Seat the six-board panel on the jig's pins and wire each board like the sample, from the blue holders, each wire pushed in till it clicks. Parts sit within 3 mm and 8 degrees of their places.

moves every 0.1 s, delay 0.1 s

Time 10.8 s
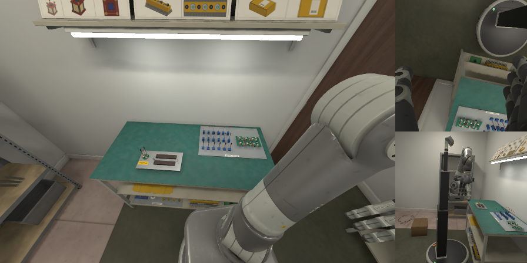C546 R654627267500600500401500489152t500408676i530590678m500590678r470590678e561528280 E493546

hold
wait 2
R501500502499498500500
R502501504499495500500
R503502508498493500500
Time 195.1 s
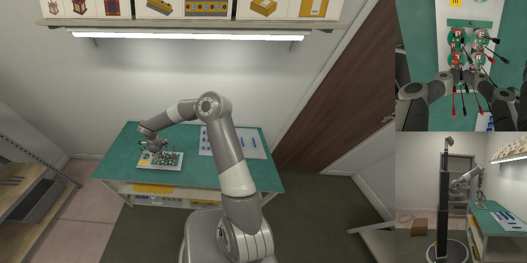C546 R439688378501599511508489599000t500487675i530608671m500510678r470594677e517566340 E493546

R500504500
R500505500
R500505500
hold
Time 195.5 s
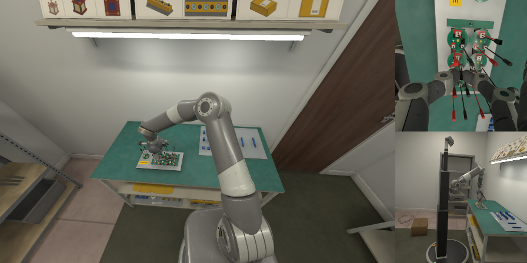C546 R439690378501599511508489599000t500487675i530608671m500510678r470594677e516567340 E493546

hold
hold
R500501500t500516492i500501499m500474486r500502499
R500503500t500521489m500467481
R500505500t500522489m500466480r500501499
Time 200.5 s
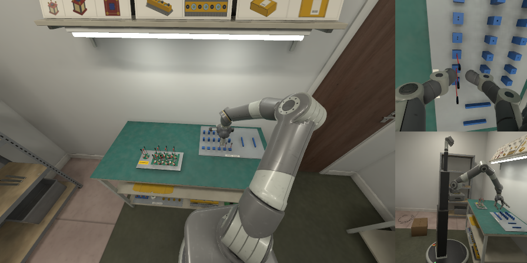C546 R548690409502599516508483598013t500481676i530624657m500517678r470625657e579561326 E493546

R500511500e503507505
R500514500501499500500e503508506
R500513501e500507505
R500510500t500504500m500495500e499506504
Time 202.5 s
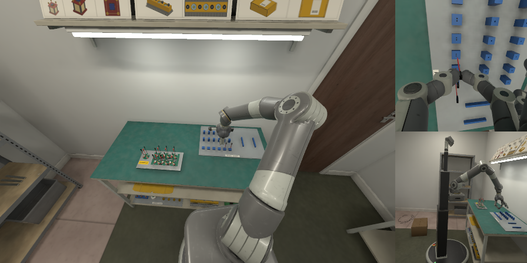C546 R547684409502599517509483598000t500486675i530603673m500509677r470603672e578558323 E493546

R487452498i500494503r500493503e494480483
R482454497499500500500e489481485
R474457496i500497501r500497502e485482488
R468461495e483484491
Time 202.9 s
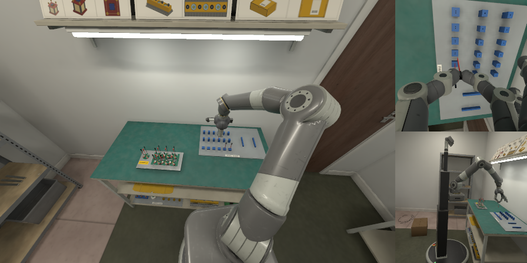C546 R539663408502599516509484598000t500486675i530596676m500509677r470596675e574549316 E493546

R463466495499500500500e481487495
R459472494e480491499
R456478493499500500500e480493502
R453483492499500500500
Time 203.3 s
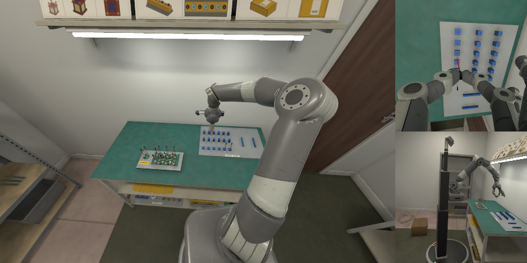C546 R521650405502599515509484598000t500486675i530594676m500509677r470595677e565544315 E493546

R452487492
R451490493499500500500
R451491492
R450491492499499501500e480504510
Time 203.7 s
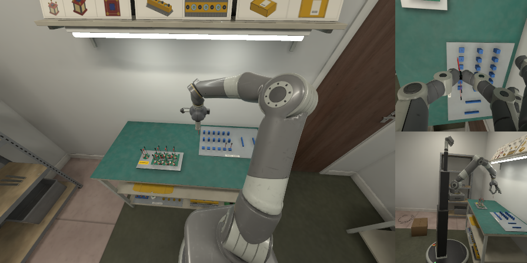C546 R500645402502599514510486599000t500486675i530594676m500509677r470595677e554543318 E493546

R450491492e480506511
R451493493e477506512
R451496492e475506512
R451500492499500500500e473508513
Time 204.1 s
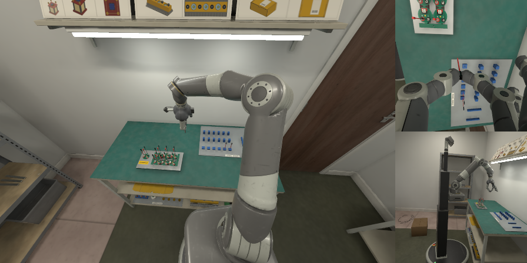C546 R480642399502599513509486599000t500486675i530594676m500509677r470595677e547545322 E493546

R451505492e472511514
R452511492e472514515
R455519493
R459527494
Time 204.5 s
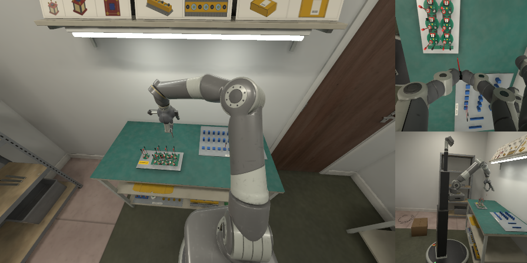C546 R459646396502599512509488599000t500486675i530594676m500509677r470595677e535550328 E493546

R465535495500500501500
R472540495
R480545497500499501500e485524516
R486547498e489525517
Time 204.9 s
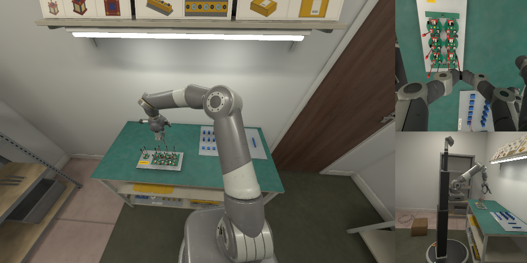C546 R443664394502599511509489599000t500486675i530594676m500509677r470595677e521562337 E493546

R492548499500500501500e492523515
R496543499e494521513
R499526499e497512507
hold
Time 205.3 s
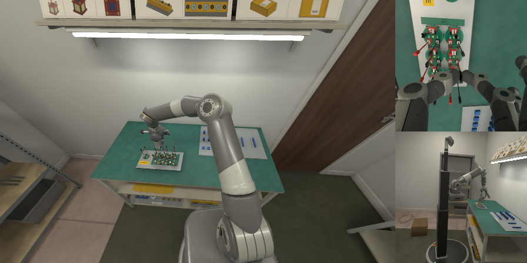C546 R440682393502599511509489599000t500486675i530594676m500509677r470595677e518571342 E493546

R501499500
hold
R500501501
R500507500
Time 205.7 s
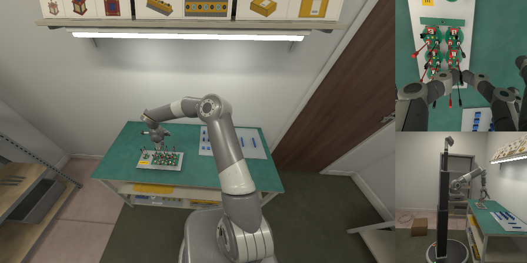C546 R441682393501599511509489599000t500486675i530594676m500509677r470595677e518571343 E493546

R500513500
R500510500
hold
hold
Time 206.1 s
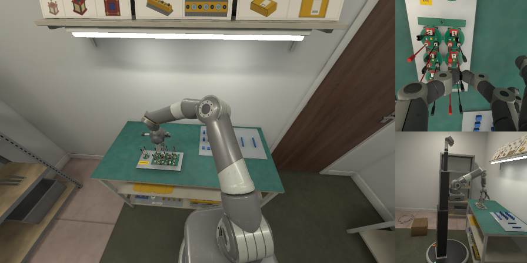C546 R440686393501599511509489599000t500486675i530594676m500509677r470595677e517573343 E493546

R500502496
R499505493
R499505494
R500504498
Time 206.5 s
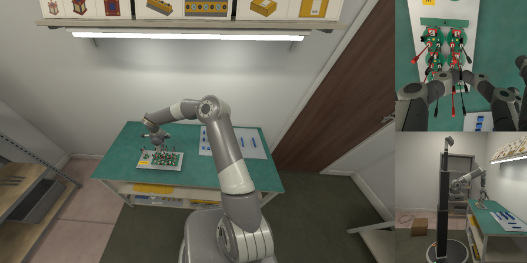C546 R440687391501599511509489599000t500486675i530594676m500509677r470595677e517572343 E493546

R501504500499500500500
R501504501
R500504500
R500504500
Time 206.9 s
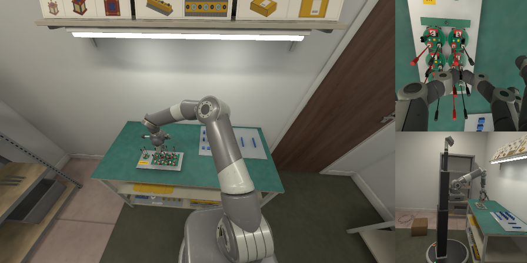C546 R440689391501599510509490599000t500486675i530594676m500509677r470595677e517574344 E493546

R500503500
hold
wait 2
R501501500t500516492i500502499m500476487r500502499
R501503500t500521489m500469482r500501499
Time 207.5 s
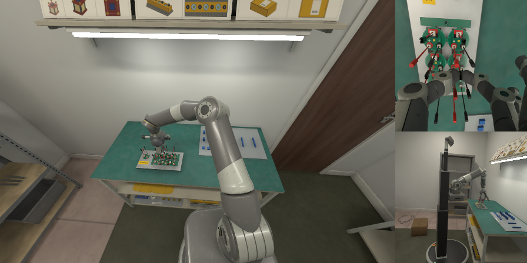C546 R440690391501599510509490599000t500487675i530594676m500509677r470595677e517574344 E493546

R500505500t500522489i500501500m500468481
R500507500r500499500
R500510500i500499501
R501512499t500520490
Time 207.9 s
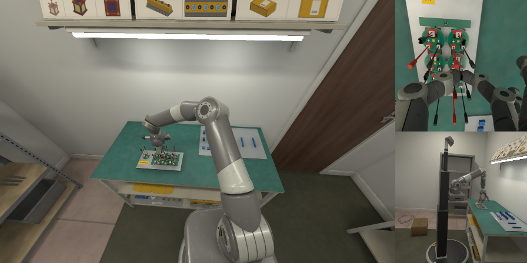C546 R440691392501599511509489599000t500488674i530596676m500509677r470595676e516575345 E493546

R501512499
hold
hold
R501506499t500510496m500482492
R501502499t500499500m500499500
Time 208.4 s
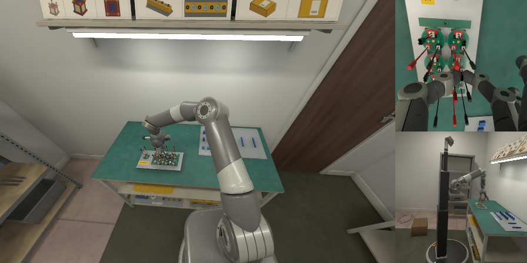C546 R440691392501599511509489599000t500489674i530595676m500510677r470595676e516575345 E493546

R501500500t500498500m500501500
R501499500t500497500m500502500
R501497500t500497500m500502500
R500494500
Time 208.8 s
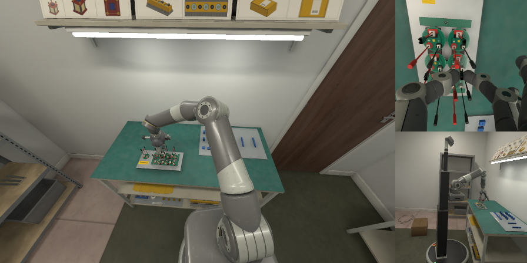C546 R440691391501599510509489599004t500485674i530595676m500513678r470595676e516574344 E493546

R500488500e504496499
R500483500t500498501i500514493m500503500r500513493e505493497
R501475500t500497501i500519489m500503500r500520489e505488494
R504469500i500518489m500503500r500520488e507483491
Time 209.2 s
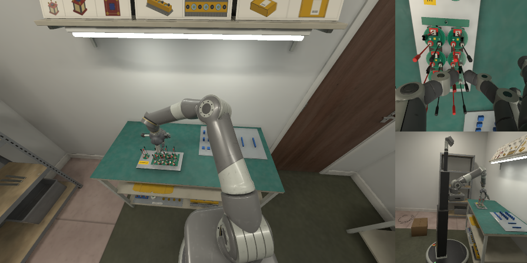C546 R440683391501599511509489599008t500483675i530606671m500515678r470606671e518571342 E493546

R520471502501500500500t500497501i500515490r500517488e518480491
R537480505i500512491r500511491
R549492508i500509493
R553503509500500499500r500504497
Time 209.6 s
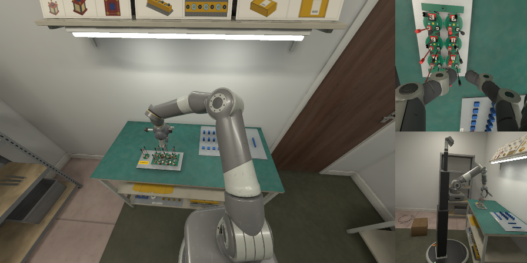C546 R454674393501599512508488599012t500481675i530622659m500517678r470622659e529562338 E493546

R553508508i500502498e534492496
R553507508500500500500i500501499r500501499e535494495
R554507508500500500500e534494494
R553508508i500503497e531495493
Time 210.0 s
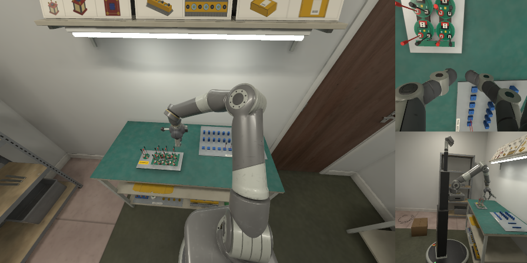C546 R478677397501599513508487599013t500481675i530623659m500517678r470624657e544558335 E493546

R553508508501500500500e530496492
R553508508e530497491
R554507508e528498492
R553507509e528499492
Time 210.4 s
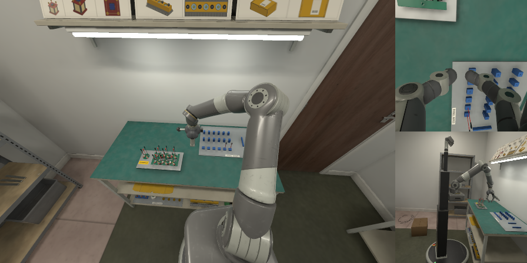C546 R502681400501599514508486599013t500481675i530623659m500517678r470624657e558557331 E493546

R553507508501500499500e527501491
R553507508e527502491
R553507508e526503491
R553508508501501500500e526504491
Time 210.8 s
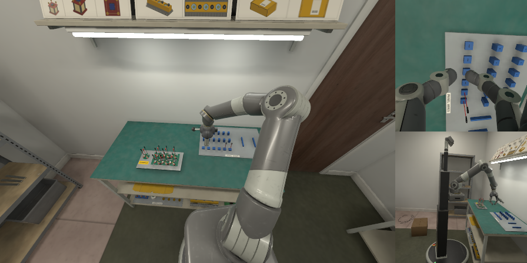C546 R523683403501599515508485599013t500481675i530623659m500517678r470624657e567557328 E493546

R553508508e526506491
R553507508e524507492
R551507508e523507492
R545507507501500499500e521508493
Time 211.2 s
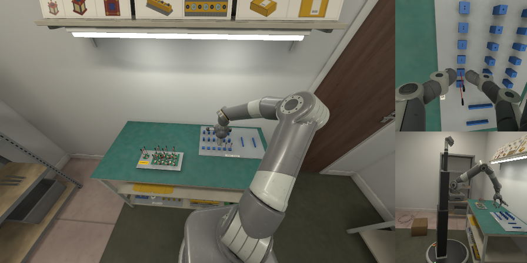C546 R549687407501599516508484598013t500481675i530623659m500517678r470624657e581560323 E493546

R533507505e515507496
R521505504e508504498
R509503502
hold
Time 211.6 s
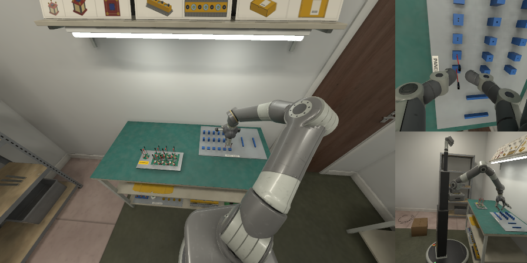C546 R559690408502599516508484598013t500481675i530623659m500517678r470624657e586563322 E493546

R499500500501500500500
hold
hold
R500503500
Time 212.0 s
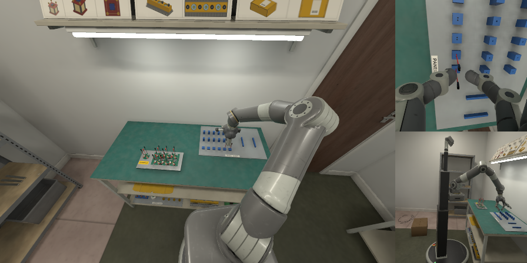C546 R559690408502599517508483598013t500481675i530623659m500517678r470624657e586563322 E493546

R500507500
R500512500500499500500
R500514500
R500513500
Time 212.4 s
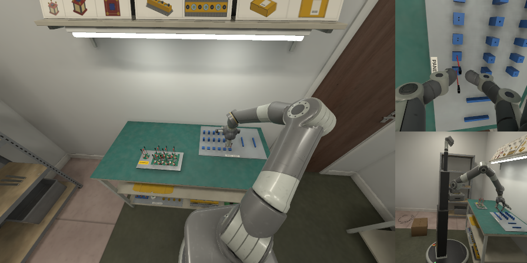C546 R559694408501599517507483598013t500481675i530623659m500517678r470624657e586565324 E493546

R500510500t500503500i500502498m500497500
R500505501500501500500t500504500m500496500
R500501501500502500500
R500500500t500504500m500496500
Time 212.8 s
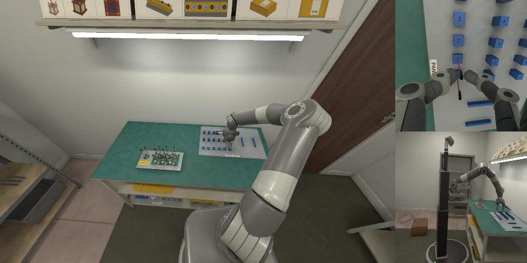C546 R559697409501599517508483598008t500483675i530622660m500514678r470624657e586567325 E493546

Rt500504500m500496500
Rm500496500
Rt500499500m500499500
Rt500503499i500502498m500493497r500498502
Rt500507497i500498502m500487494r500493506
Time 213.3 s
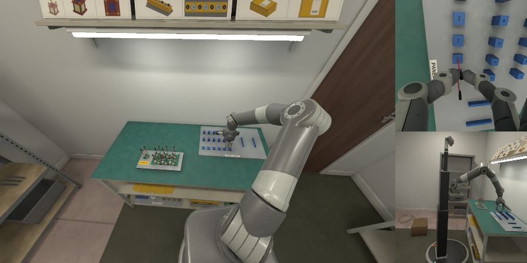C546 R559697408502599517509483598003t500485676i530622660m500512678r470624657e586567325 E493546

R500498500t500511495i500494505m500484492r500493506
R500495499i500492506r500492506
R500492499t500511495i500491506m500485493r500492506
R500491499t500510496i500493505r500492506
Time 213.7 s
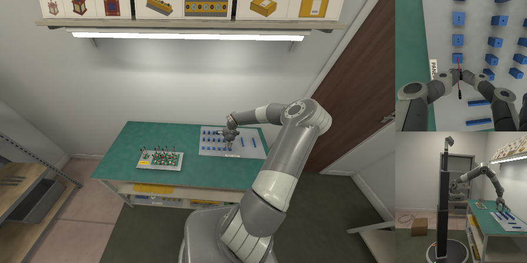C546 R559696408502599517509483598000t500487675i530614666m500510677r470616664e586565324 E493546

R499483500i500492505r500492505
R498473500i500492505r500492505
R496462498r500492505e497483485
R493455497499500500500i500495503r500492505e496480483
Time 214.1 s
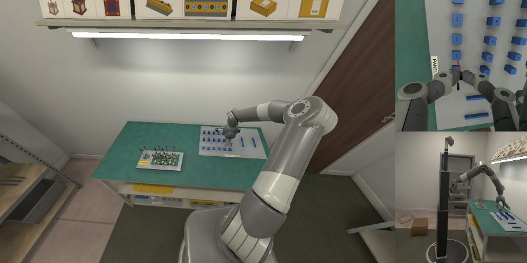C546 R559688408502599517509483598000t500487675i530606671m500510677r470607670e585562321 E493546

R487452496i500496502r500492504e491478483
R481453495e487478484
R474457493498500500500e485480486
R470460491i500497501r500496501e483481488
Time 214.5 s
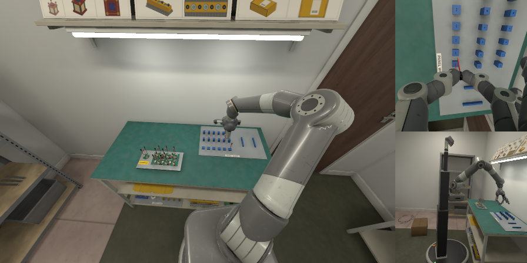C546 R552665406502599517509483598000t500487675i530600674m500510677r470598675e579549312 E493546

R464467490e481483490
R459472488i500497501r500498501e480485493
R455478487i500497501e480488496
R454483486
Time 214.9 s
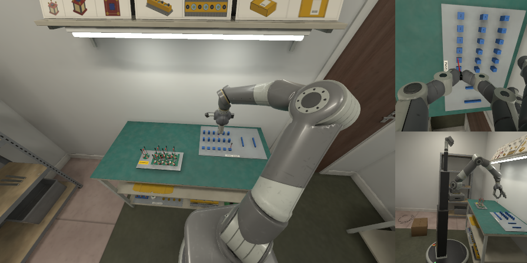C546 R535651402502599516509484598000t500487675i530597675m500510677r470595676e571542308 E493546

R453487486
R452489486498500500500
R451491486e482497505
R452491486e483498505
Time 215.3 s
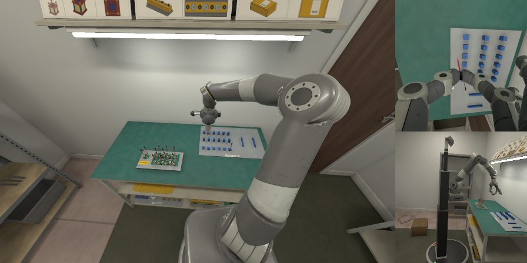C546 R514646396502599514509486599000t500487675i530595676m500510677r470595676e561539309 E493546

R452492485e482498505
R452492485
R451495486499499501500
R451499486
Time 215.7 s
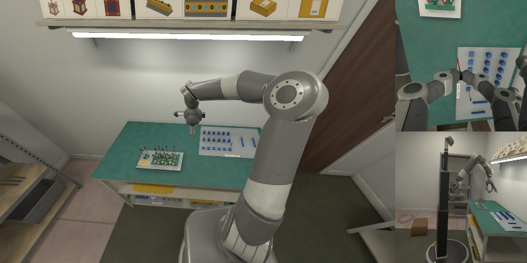C546 R492642389502599514509486599000t500487675i530595676m500510677r470595676e552539312 E493546

R452505486e480507514
R453511486e479510517
R456519487e478512519
R460526488499500501500
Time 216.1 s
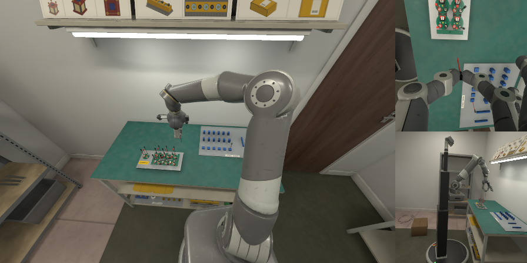C546 R471645383502599513509487599000t500487675i530595676m500510677r470595676e542543319 E493546

R466535489
R472541492
R479545494
R486547495e487522522
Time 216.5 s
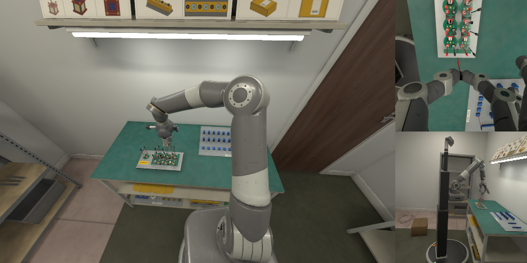C546 R458659380502599511509489599000t500487675i530595676m500510677r470595676e535549327 E493546

R492547497
R496543499500500501500
R498526499
R501508500
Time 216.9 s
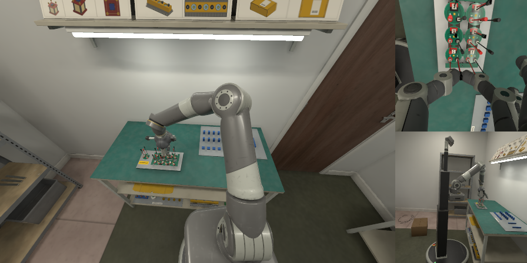C546 R453681378502599511509489599000t500487675i530595676m500510677r470594676e528560336 E493546

R502500500
hold
R500501501
R500507500
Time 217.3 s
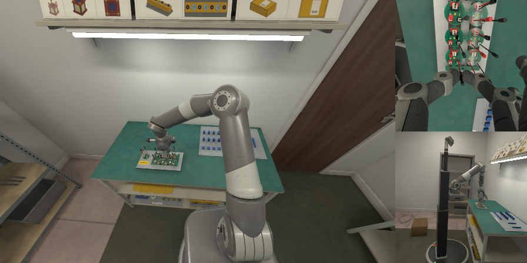C546 R453682378501599511509489599000t500487675i530595676m500510677r470594676e528559336 E493546

R500513500
R499510500
R499503500
hold
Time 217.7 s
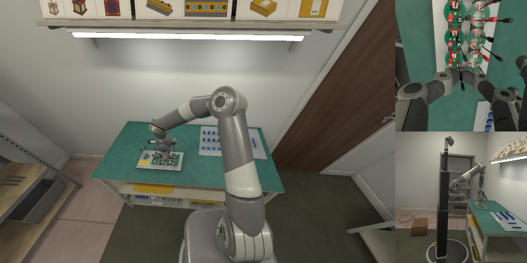C546 R453686378501599511509489599000t500487675i530595676m500510677r470594676e527561338 E493546

hold
R500502497
R500505493
R500505495
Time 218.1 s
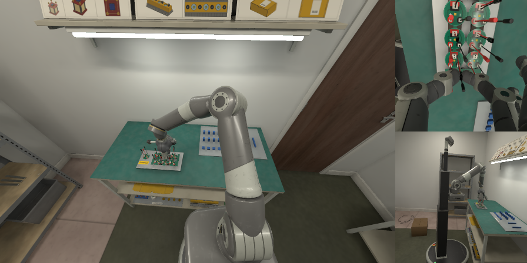C546 R453686378501599511509489599000t500487675i530595676m500510677r470594676e527561338 E493546

R500504498
R500504500
R500504500
R500504500
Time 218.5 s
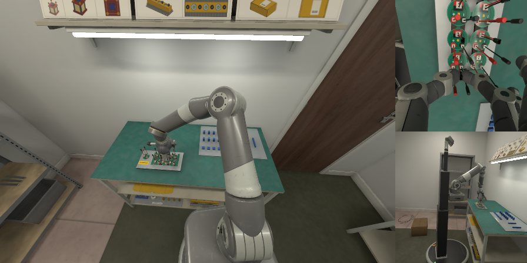C546 R453689376501599511509489599000t500487675i530595676m500510677r470594676e526562338 E493546

R500505500
hold
hold
hold
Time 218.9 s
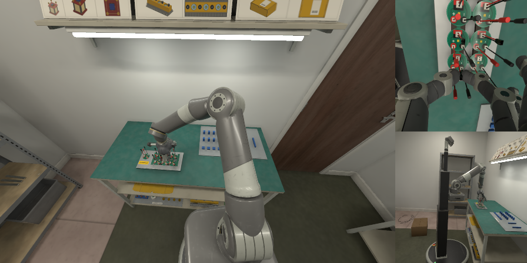C546 R453690376501599511509489599000t500487675i530595676m500510677r470594676e526563339 E493546

R500501500t500517492i500502499m500477488r500502499
R500503500t500522489m500470483
R500505499i500501500m500469483r500501500e502506504
R500506499i500499501e502506504
R501509500499500500500m500468482r500499501e499505503
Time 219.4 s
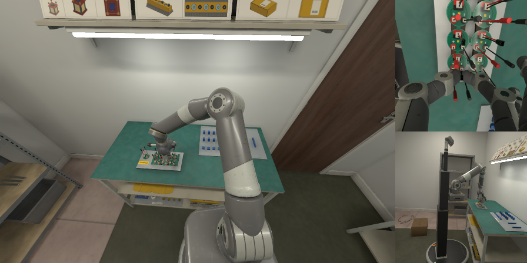C546 R452691376501599511509489599000t500488674i530597675m500510677r470596676e526564340 E493546

R501511500e498505504
hold
R502509500
hold
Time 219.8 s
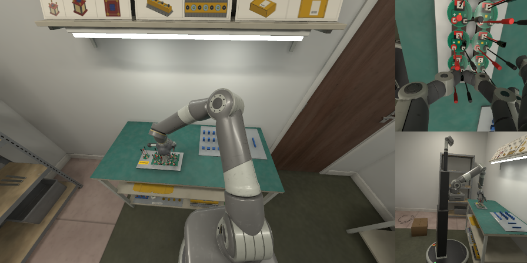C546 R452692377500599511509489599000t500489674i530595676m500510677r470595676e526564340 E493546

R501509500
R501508500t500514493m500474487
R501505500t500505498m500491496
R501501500t500499500m500501500
R501499500t500498500m500501500
R501498500t500497500m500502500
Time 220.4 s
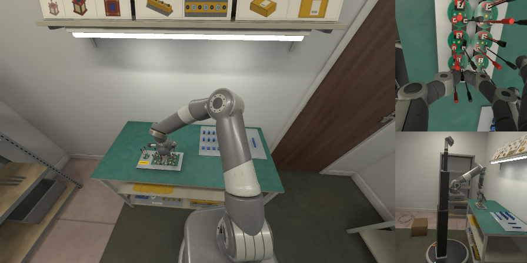C546 R453691376501599511509489599001t500488674i530595676m500512677r470595677e526564340 E493546

R501496500t500497500m500502500
R501493500
R501489500i500504498m500502500r500504498
R500484500t500497501i500516491m500502500r500516491
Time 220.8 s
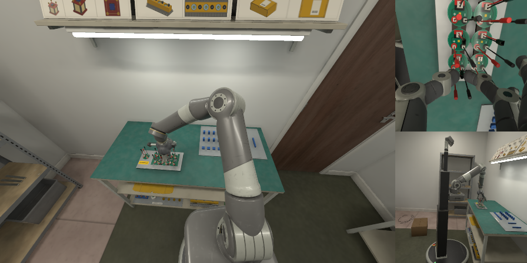C546 R453689376501599511509489599006t500485674i530595676m500514678r470595676e527562338 E493546

R501475500t500497501i500517491m500502500r500517490
R504468502t500497501i500516490r500516490
R520471505501500500500t500497501i500514490m500501500r500515489e520484488
R536480510r500512491
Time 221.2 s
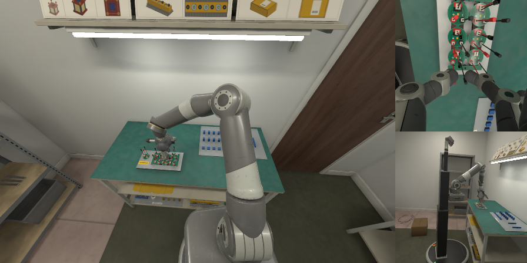C546 R455678377501599511509489599011t500482675i530613666m500516678r470614666e532555333 E493546

R548493514i500509493r500508493
R552503515500500499500r500504496
R552508515i500503497e531497494
R552507515i500503497r500503497e532499494
